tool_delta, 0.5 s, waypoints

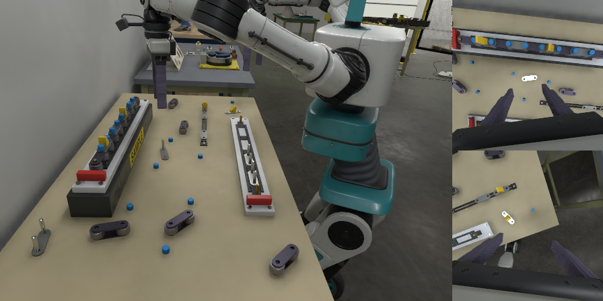R 125 292 1335, 0 100 0, 44 0 90, 128. L -169 296 861, 0 100 0, -29 0 96, 75. Base. Camera 479, 2 46 89, 100 -5 0

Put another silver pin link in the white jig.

R500500500 L494509656500500502500
